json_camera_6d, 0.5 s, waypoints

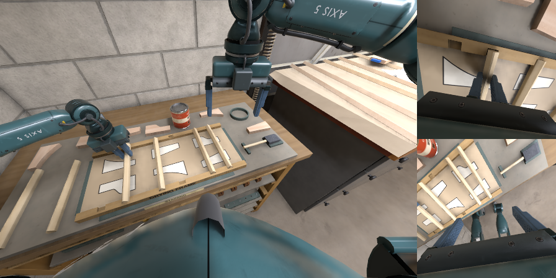R 64 -73 359, 0 69 72, 100 0 0, 110. L -323 60 544, 12 64 76, 93 -33 13, 19. Base. Head 0 46. Camera 484, 0 -69 -72
{"right": {"position": [0.064, -0.073, 0.359], "rotation": [0.002, -0.720, 0.694, 1.000, 0.003, 0.000], "gripper": 0.110}, "left": {"position": [-0.323, 0.060, 0.544], "rotation": [-0.339, -0.688, 0.642, 0.933, -0.334, 0.134], "gripper": 0.019}, "base": [0.000, 0.000, 0.000], "head": [0.000, 0.803]}

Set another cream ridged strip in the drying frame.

{"right": {"position": [0.064, -0.073, 0.358], "rotation": [0.002, -0.721, 0.693, 1.000, 0.003, 0.001], "gripper": 0.110}, "left": {"position": [-0.326, 0.062, 0.544], "rotation": [-0.351, -0.674, 0.651, 0.929, -0.336, 0.153], "gripper": 0.000}, "base": [0.000, 0.000, 0.000], "head": [0.001, 0.801]}
